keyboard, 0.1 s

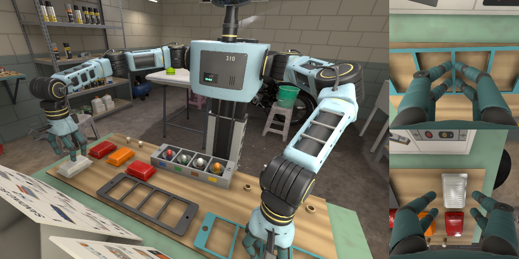R -416 380 525, 0 100 0, -91 0 42, 63, tips 19 -40 131, 19 40 131, -19 40 131, -19 -40 131. L 171 440 241, 0 100 0, -90 0 43, 1, tips 19 7 131, 19 -10 131, -19 -9 132, -19 8 131. Base. Camera 464, 2 47 89, 100 -4 0

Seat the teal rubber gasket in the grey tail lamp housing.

L> r13 w1 x1
